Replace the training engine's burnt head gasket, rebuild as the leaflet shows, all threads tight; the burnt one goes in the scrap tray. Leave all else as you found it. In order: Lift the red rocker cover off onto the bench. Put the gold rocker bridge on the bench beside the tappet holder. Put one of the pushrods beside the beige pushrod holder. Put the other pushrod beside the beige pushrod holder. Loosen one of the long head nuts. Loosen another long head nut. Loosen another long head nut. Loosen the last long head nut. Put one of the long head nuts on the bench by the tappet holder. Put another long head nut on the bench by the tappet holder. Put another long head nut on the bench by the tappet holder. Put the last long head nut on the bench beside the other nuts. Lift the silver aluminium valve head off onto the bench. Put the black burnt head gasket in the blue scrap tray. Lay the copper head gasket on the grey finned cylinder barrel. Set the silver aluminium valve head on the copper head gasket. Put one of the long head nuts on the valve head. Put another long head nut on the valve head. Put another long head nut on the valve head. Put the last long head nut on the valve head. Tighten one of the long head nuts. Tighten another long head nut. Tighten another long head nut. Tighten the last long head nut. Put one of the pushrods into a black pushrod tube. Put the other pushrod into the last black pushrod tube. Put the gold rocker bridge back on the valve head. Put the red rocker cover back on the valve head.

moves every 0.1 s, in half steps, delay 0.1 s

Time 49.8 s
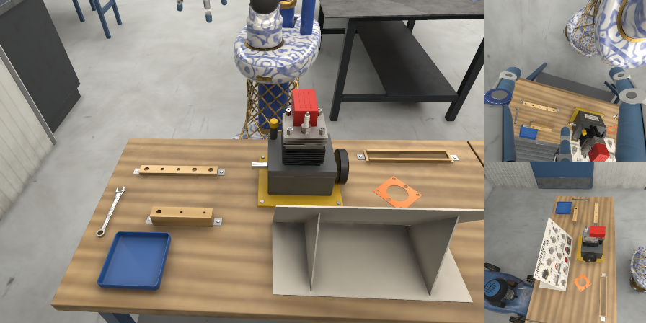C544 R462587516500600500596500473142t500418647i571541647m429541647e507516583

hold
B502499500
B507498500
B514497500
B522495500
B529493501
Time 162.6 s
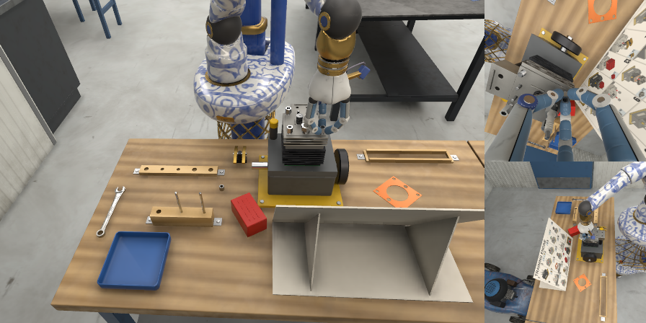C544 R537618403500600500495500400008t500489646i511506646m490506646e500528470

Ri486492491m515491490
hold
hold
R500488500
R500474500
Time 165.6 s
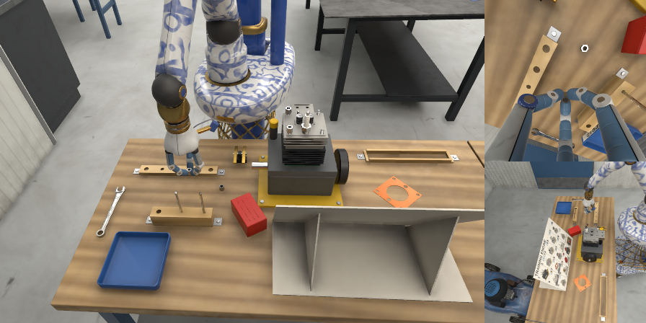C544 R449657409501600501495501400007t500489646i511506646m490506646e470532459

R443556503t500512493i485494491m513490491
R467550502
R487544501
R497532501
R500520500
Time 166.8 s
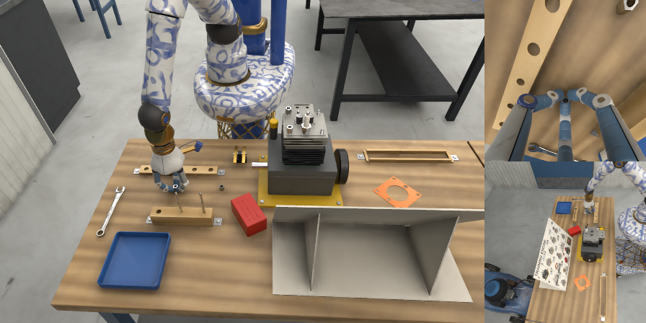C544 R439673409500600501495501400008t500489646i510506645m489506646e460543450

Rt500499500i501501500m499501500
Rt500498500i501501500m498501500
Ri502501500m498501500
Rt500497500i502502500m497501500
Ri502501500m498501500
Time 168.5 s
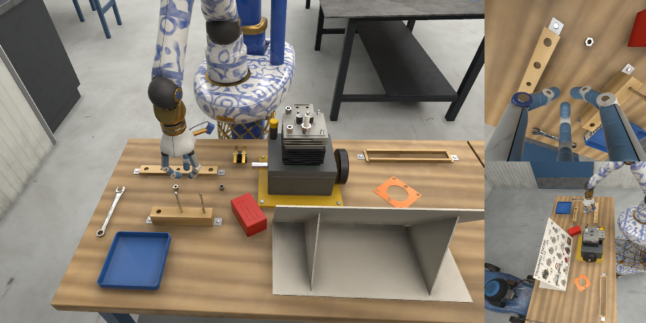C544 R451655409500600500495500400020t500482646i515509646m484509646e469533458

R588434493
R588434493
R590434494
R591434493
R591434493
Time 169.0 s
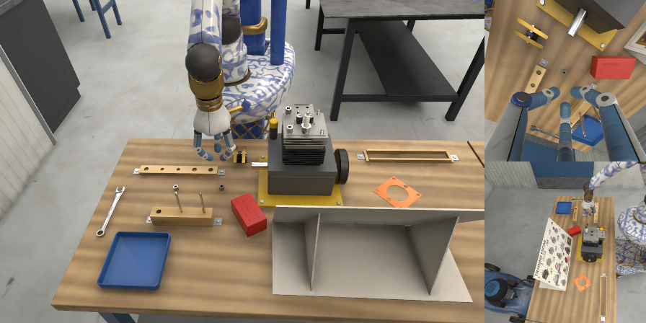C544 R474638407500600500495500400021t500482646i516509647m484509646e480525469

R591432493
R590434494
R590434494
R589436492
R588438493
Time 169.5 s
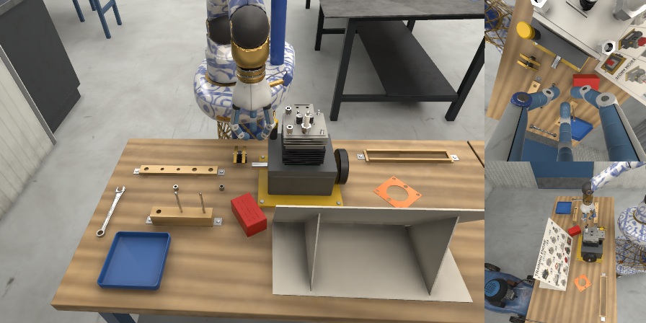C544 R498620405500600500495500400021t500481646i516509647m484509646e486522477

R585454494
R575472494
R555488496
R535496497
R516500498
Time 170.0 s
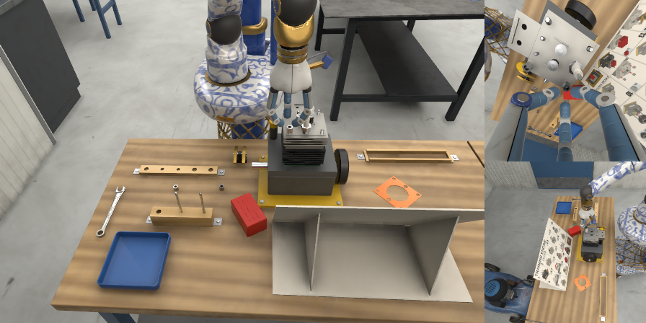C544 R517612404500600500495500400021t500481646i516509647m484509646e491523477

hold
hold
R499500502
hold
R499506502
R499512502500502500500
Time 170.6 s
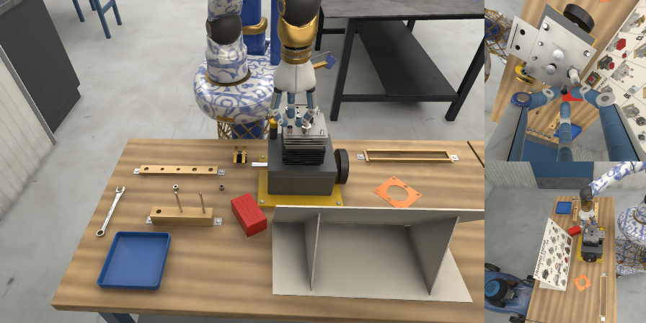C544 R518612404500600500495500400021t500481646i516509647m484509646e492523476

R499522502
R499526502
R499524502
R500516500
R500508500
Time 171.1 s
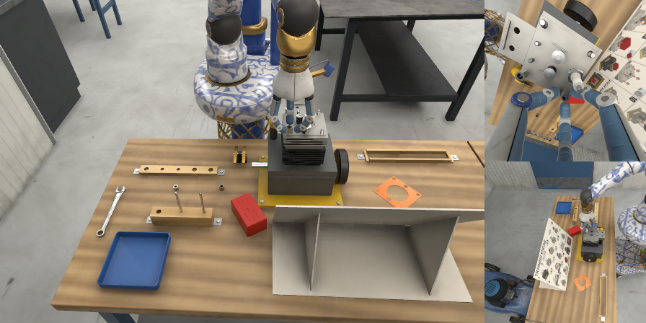C544 R518617404500600500494500400021t500482646i516509647m484509646e492524475

hold
hold
Rt500502500i497499500m502499500
Rt500505500i495497500m504498500
R500500500
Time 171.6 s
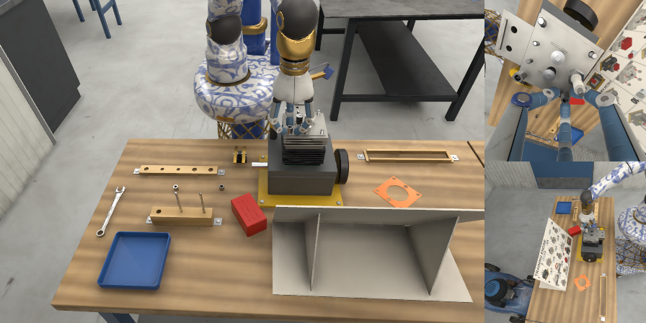C544 R518618404500600500494500400019t500483646i515509647m485509646e493524475

Rt500505500i495497500m504498500
Rt500505500m504498500
Rt500501499i496498498m503498499
Rt500506497i490495494m509495495
Rt500510494i485491490m514491491
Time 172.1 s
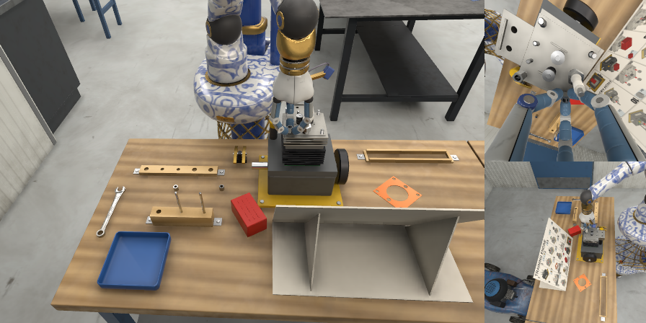C544 R518618404500600500494500400010t500487647i511506647m488507647e493524475

Rt500512494i484491490m515491490
Rt500511494
hold
hold
R500488500
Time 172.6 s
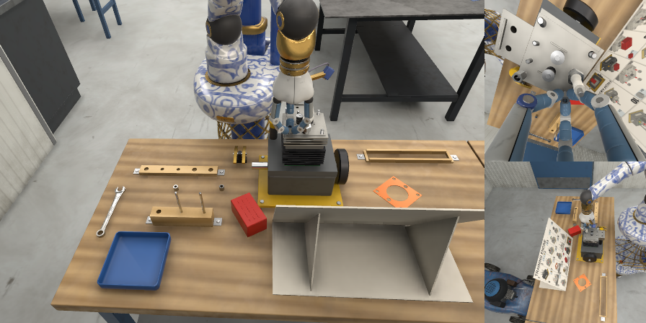C544 R518618404500600500494500400008t500489646i510505646m489507646e493524475

R500476500
R500454500
R500440500
R494440501
R487456501
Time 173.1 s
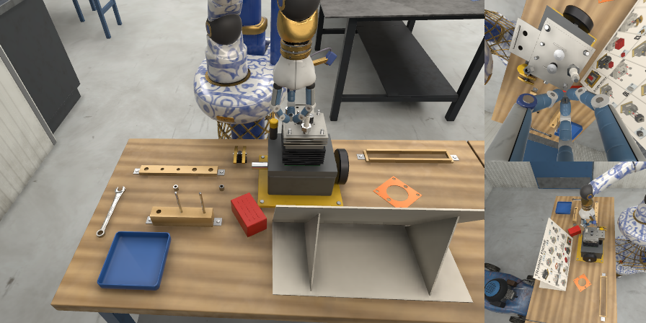C544 R517607404500600500494500400007t500489646i510505646m489507646e491522478

R476486501
R462516504
R445544504
R432560506
R424570507e492500495
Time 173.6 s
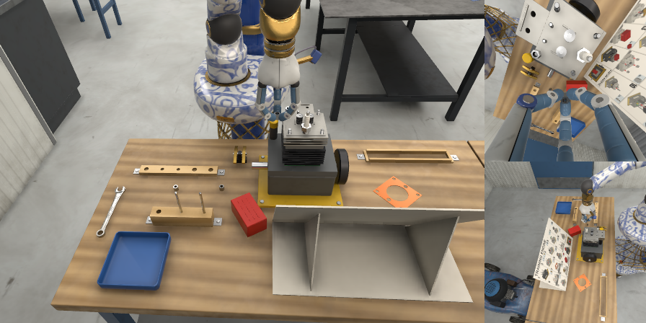C544 R508611405500600500494500400007t500489646i510505646m489507646e489521479

R419572507
R419574507499500502500
R419574507
R419574507
R419574507
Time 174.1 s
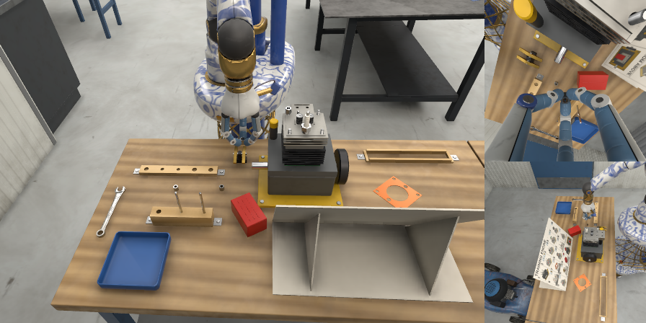C544 R487630407500600500494500400007t500489646i510505646m489507646e485522475

R419574507
R419574507
R419574507
R420574505i484493490m513490491
R421574508
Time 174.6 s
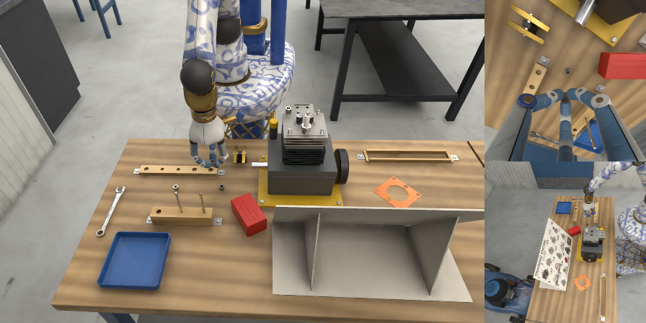C544 R466650408500600500494500400007t500489646i510505646m489507646e479528465

R425570508
R439562505
R456554502
R477548502
R492542502
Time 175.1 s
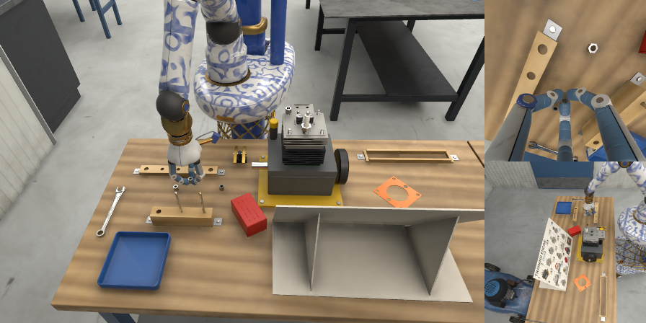C544 R450667409500600501494501400007t500488646i509505646m489506646e469537454

R500530500
R500518500i486493491m515491491
hold
R500502500
hold
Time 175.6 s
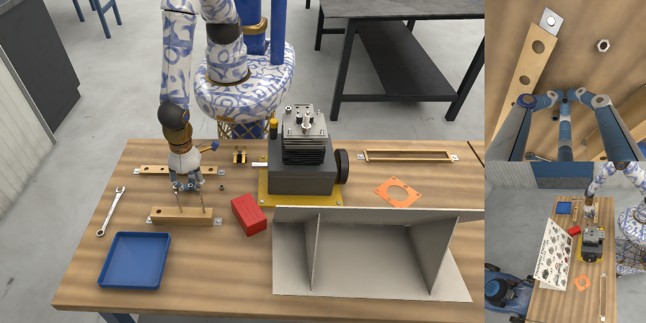C544 R450673410500600500494500400007t500488646i510505646m489506646e467541450

hold
Rt500508496i489494494m511493493
Rt500503499i496498498m504498498
Rt500499500i501500500m499500500
Rt500499500i501501500m499500500
Rt500498500i501501500m499501500
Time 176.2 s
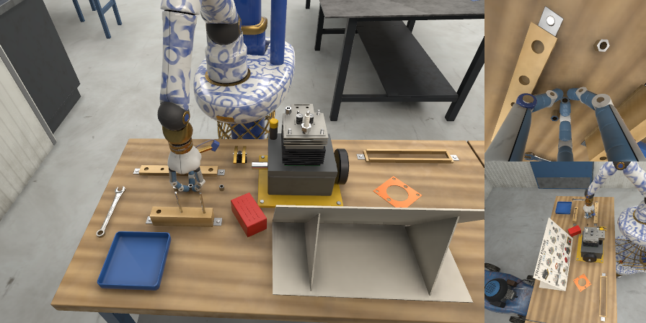C544 R450673409500600500494500400011t500487646i511506646m488507646e467541449

Rt500498500i501501500m498501500
Rt500497499i502502499m497501499
Rt500498500i503502500m498501500
Rt500498500i503502500
Rt500498501m499501501
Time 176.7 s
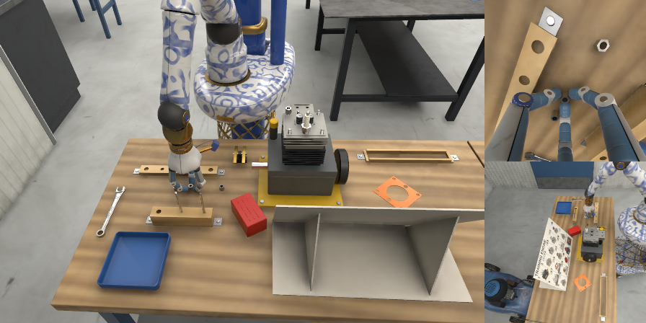C544 R450673409500600500494500400017t500484646i514508646m485508646e467541450

Ri502501500
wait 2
R500488500
R502474501
R512452503
R527436506
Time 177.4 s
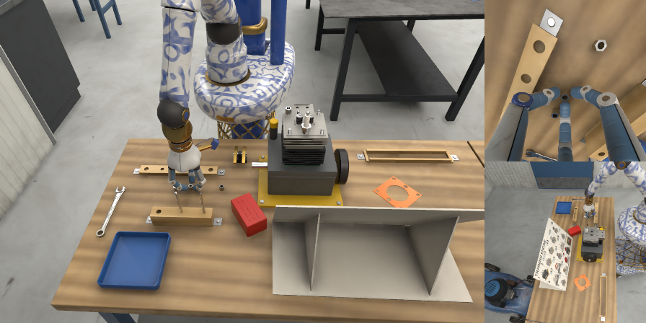C544 R450670409500600500494500400020t500482647i516509646m484509647e467539451

R553428511
R574428515
R587428517
R589428518
R589428518
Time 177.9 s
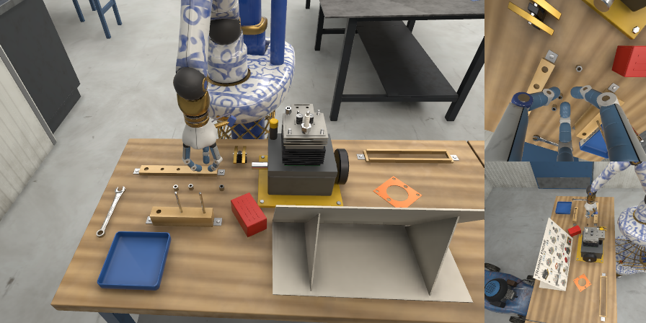C544 R465652412500600499494499400020t500482647i516509646m484509647e477528465

R589428518
R589426518
R589426518
R590428516
R590428516
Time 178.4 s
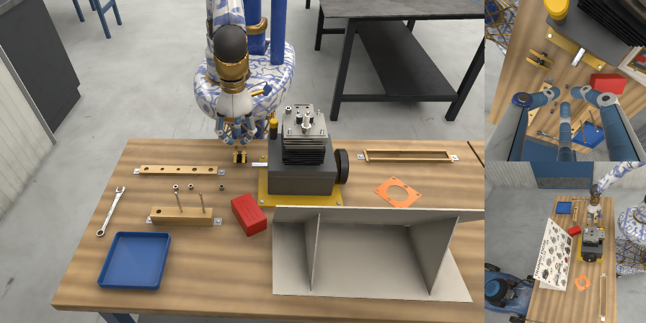C544 R490631418500600499494499400020t500482647i516509646m484509647e484519484

R590428516
R587430517
R581442515
R572456514
R554474512
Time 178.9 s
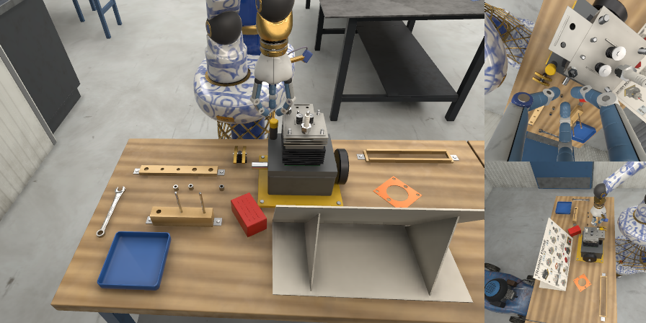C544 R510615421500600499494499400020t500482647i516509646m484509647e486517491

R536488507
R518498502
hold
R500500500
hold
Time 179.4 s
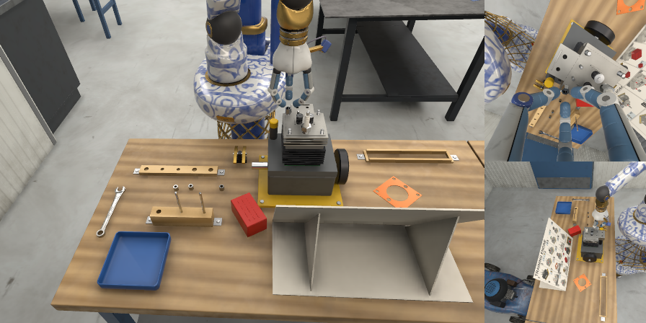C544 R519612423500600500494500400020t500482647i516509646m484509647e487517491

hold
R498506499
R500512500
R500520500
R500526500501498498500
R500524500
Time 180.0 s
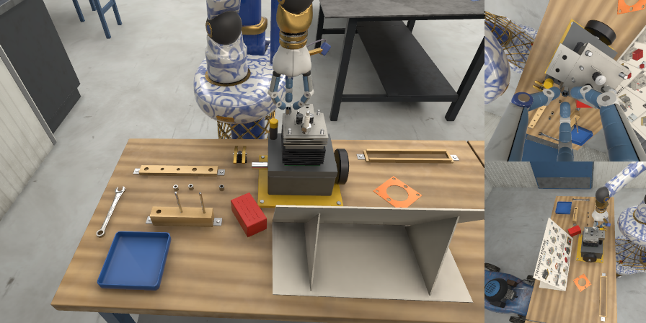C544 R519614423500600500494500400020t500482647i516509646m484509647e488518490

R500518500
hold
hold
hold
Rt500505500i497498500m504497500
hold
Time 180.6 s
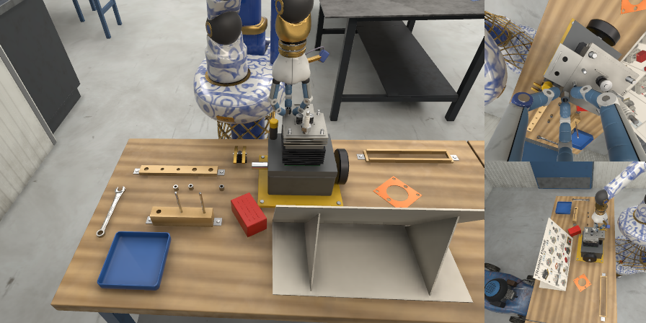C544 R519618423501600500495500400020t500482647i516509646m484509647e488518489

Rt500505500i497498501m505497500
Rt500504500i496498500m505498500
Ri496498500m501500500
Rt500502499i498499499m503498498
Rt500505497i494496496m508495495
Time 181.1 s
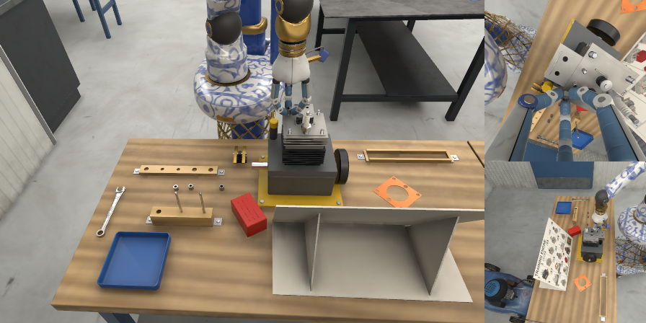C544 R519618423501600500495500400011t500488647i512507647m488507648e488518489

Rt500508495i490494494m512492493
Rt500509495i489494494m513492493
Rm512493493
hold
hold
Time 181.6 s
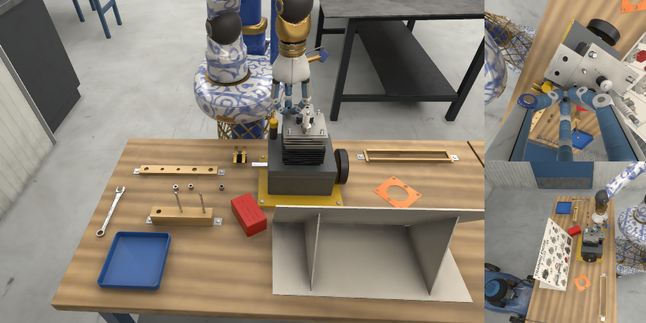C544 R519618423501600500495500400008t500489646i511506646m490506646e488518489

R502488501
R500476500
R494464498t500509496i489495494m512492493
R488464497t500508496m511492493
R477480495
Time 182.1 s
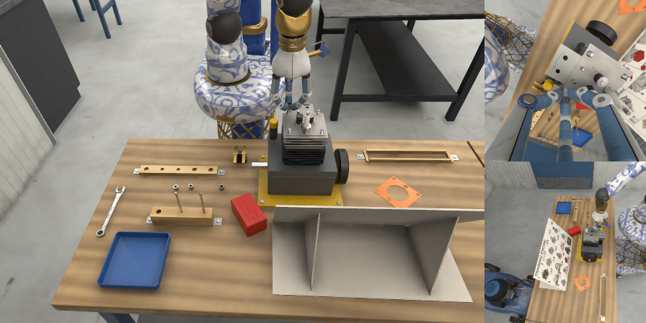C544 R519614423501600500495500400008t500489646i511506646m490506646e487518490

R469504492
R457526489
R448542488
R435558486
R426572482t500510495i488494493m513491492
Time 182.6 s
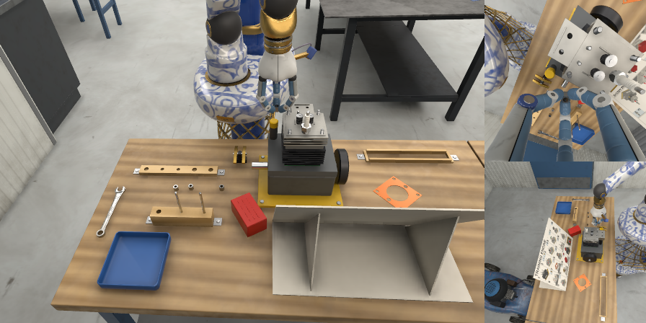C544 R510616421501600500495500400008t500489646i511506646m490506646e486518490

R419580481t500511494i487493492m514490491
R418580480t500512494i485493492m516490490
R418580482
R419580481
R418580480e488530437
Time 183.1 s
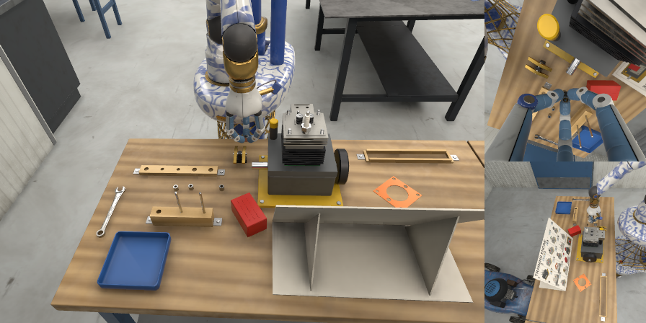C544 R489636416501600501495501400008t500489646i511506646m490506646e484521477

R418582480
R419580481
R421578482
R433572485497502501500
R451562487
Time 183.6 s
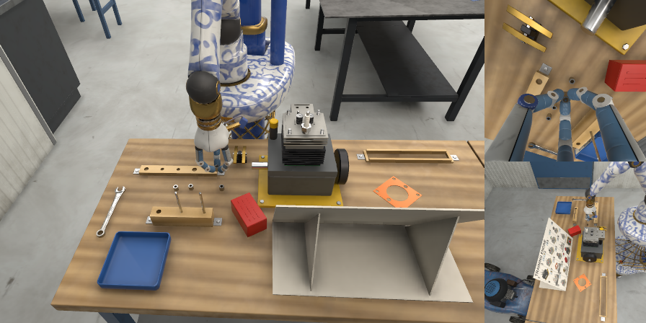C544 R468658411501600501495501400007t500489646i511506646m490506646e478531460

R474554492
R491546496
R498532499
R500520500t500510495i488494493m513490492
Rt500508496i490495494m510491493
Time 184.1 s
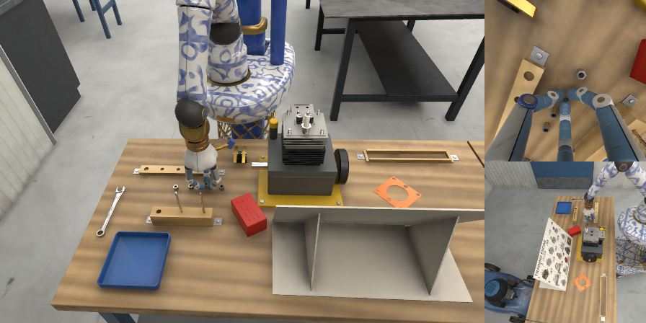C544 R461671409501600500494501400007t500489646i511506646m490506646e473540450

R500502500
Ri490495495m511492493
hold
Rt500507497i493496496m509494495
Rt500502499i497499499m503498499
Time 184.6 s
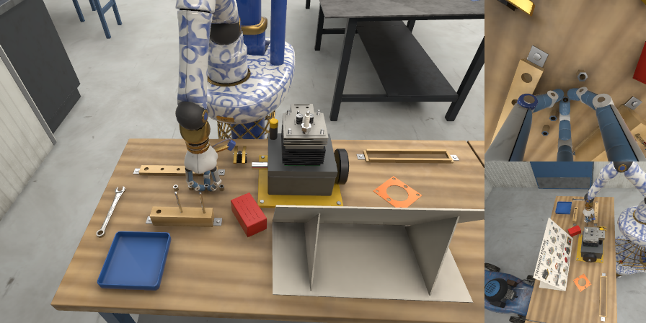C544 R461673409501600500494500400008t500489646i511506646m489505646e473540450

Rt500499500i500500499m499500500
Rt500499500i501501500m499500500
Rt500498500i501501500m498501500
Rt500498500i502501500m498501500
Rt500496500i503502500m496502500
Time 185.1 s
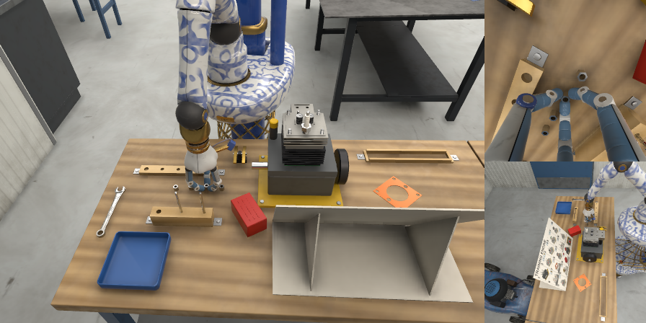C544 R461672409501600500494500400012t500486647i513507646m488506647e473540450

hold
hold
Rt500499500m499501500
hold
hold
R500488500
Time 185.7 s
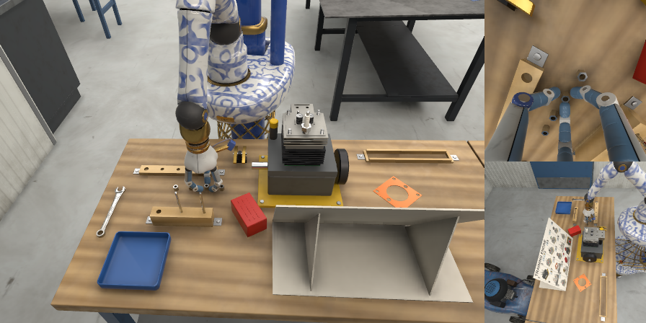C544 R461672409501600500494500400020t500482647i516509646m484509647e473540450

R500474500
R502456501
R506444502t500497500i502501501m498502500
R515444503t500492500i507504501m493504500
R521450504t500487500i512507500m489507500
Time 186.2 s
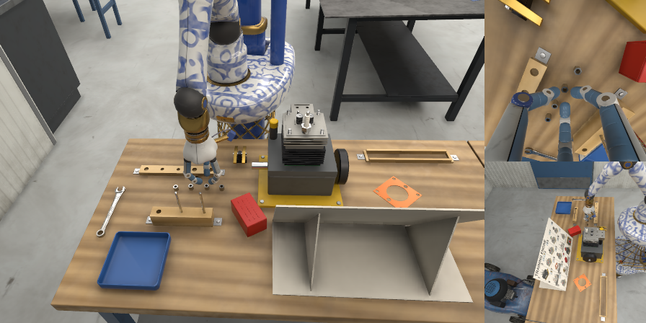C544 R462663409501600500494500400022t500481647i516510647m483510647e474535455

R526458505t500483500i515509500m486509500
R527460506t500482500i516509500m484509500
R528460504t500482500i516509500m484509500
R528458504t500483500i516509500m483509500
R530460505t500483500i517510500m483510500
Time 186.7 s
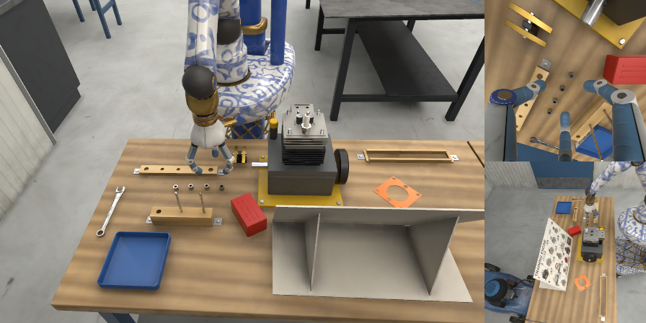C544 R469651410501600500494500400072t500455647i538522647m462522647e478529463

R530460505t500482500i517510500m483510500
R528460504t500482499i516510499m484510499
R528460504500498500500t500482499i516509499m484509499
R530460505t500487499i512507499m488507499
R530460505t500492500
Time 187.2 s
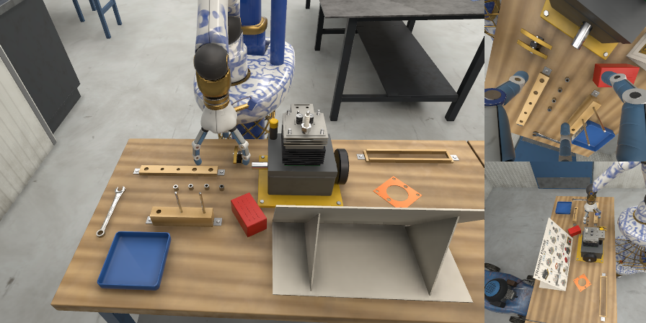C544 R477641412500600499495499400130t500427646i563536647m437536647e481524472

R528460504t500497500
R530460505
R530458505
R530460505502500501500
R528460504
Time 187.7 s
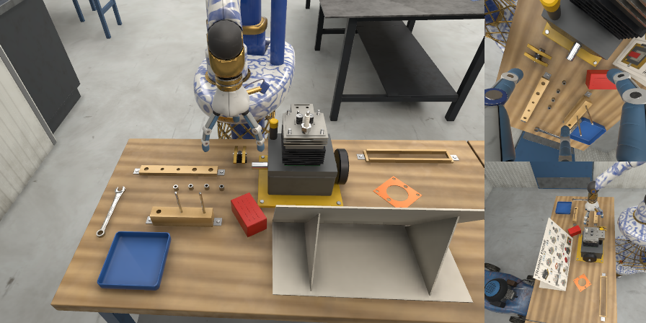C544 R485629413500600500495500400140t500422646i567539646m433539646e483520481

R528460504
R528458504
R530460505
R530460505
R530460505
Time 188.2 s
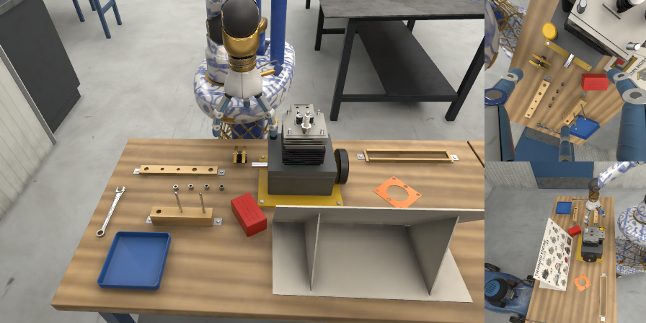C544 R492620414500600500494500400140t500422646i567539646m433539646e483519485

R530460505
R530460505
R530460505
R530460505
R530462505
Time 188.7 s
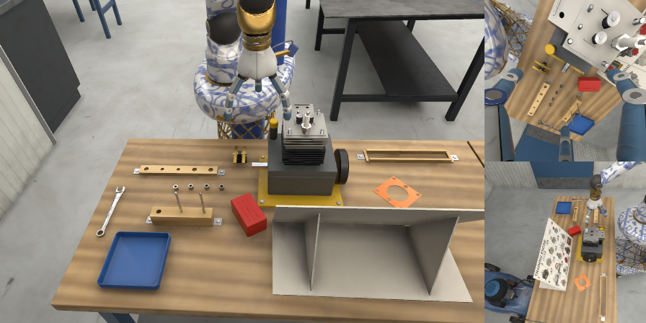C544 R500609416500600500494500400140t500422646i567539646m433539646e483517490

R530464505
R533472505
R534480506
R539490506
R545498508
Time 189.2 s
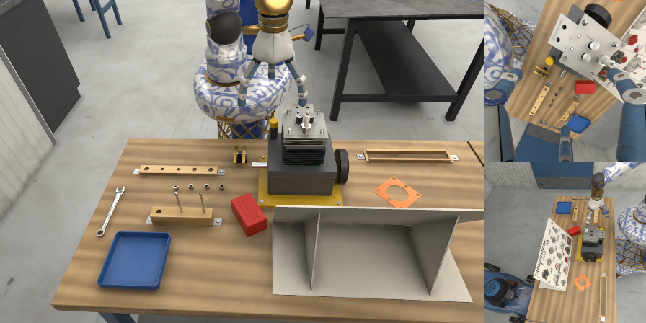C544 R509602417500600500494500400140t500422646i567539646m432539646e484517492

R549506508
R549510508
R547514509
R545518508
R543522507
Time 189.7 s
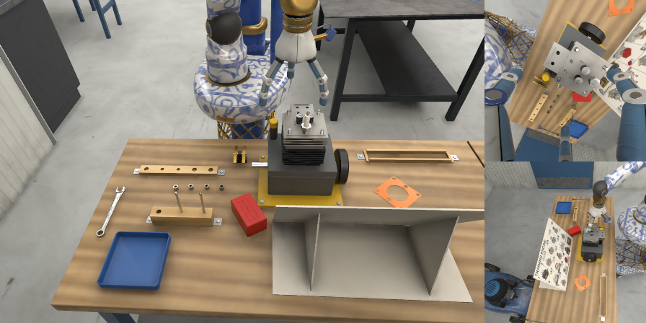C544 R522605420500600500494500400140t500422646i567539646m433539646e488518489

R537522505
R527524506
R517522504
R506524502
R500524500
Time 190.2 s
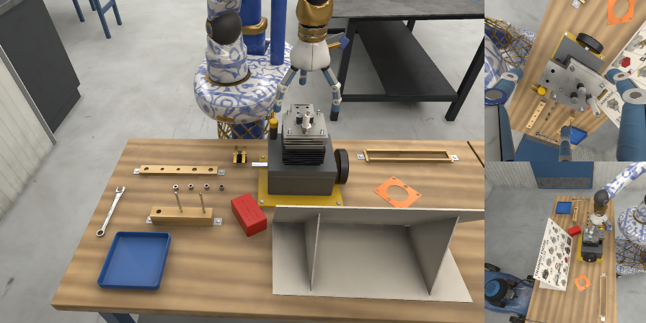C544 R528611421500600500494500400140t500422646i567539646m433539646e491519487

R499522502
R500518500
hold
hold
hold
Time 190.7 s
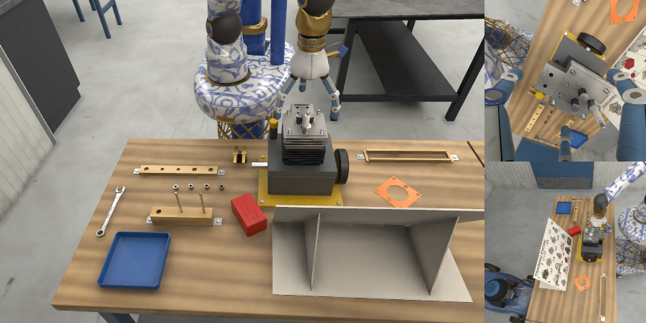C544 R528615421500600500494500400140t500422646i567539646m433539646e491520486

R500506500t500503500i498499500m503499500
R500514500t500508501i492495502m507496502
R500524500t500503500i498499500m502499500
R499530502
R500532500
R499530502t500499500
